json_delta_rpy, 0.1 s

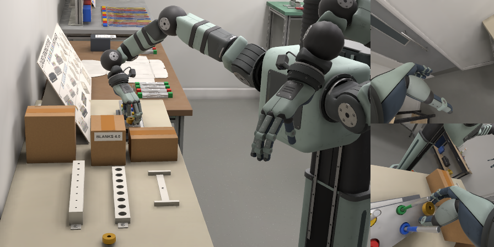R 297 -541 67, 0 0 -100, -16 99 0, 42, tips 12 12 105, 20 66 106, 5 67 105, -8 34 56. L 470 380 330, 0 0 -100, -97 -23 0, 81, tips 13 10 103, 18 -89 104, 3 -89 105, -11 -90 102. Base. Camera 1135 1159 718, -49 -80 -33, -86 51 4

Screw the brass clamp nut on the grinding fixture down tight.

{"right": {"rotation": {"roll": 0.1, "pitch": 0.0, "yaw": 6.5}, "grip": 0.53}}
